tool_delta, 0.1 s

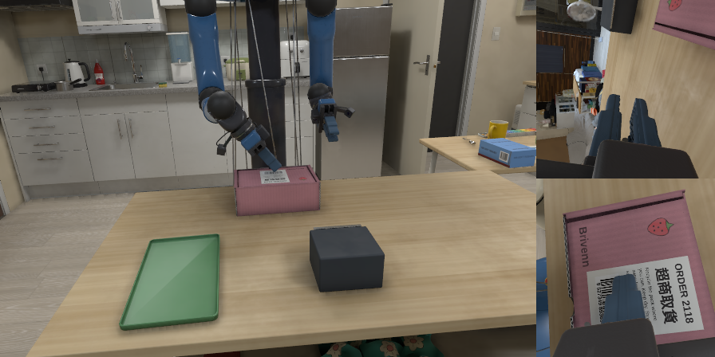R 6 337 1001, 61 79 5, 9 0 -100, 0. L 179 271 1065, 7 40 -91, -3 92 40, 13. Base. Camera 1247, -1 35 94, 100 4 0

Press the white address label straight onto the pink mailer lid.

R501480499500500500500 L500500500500500500500 B500500500
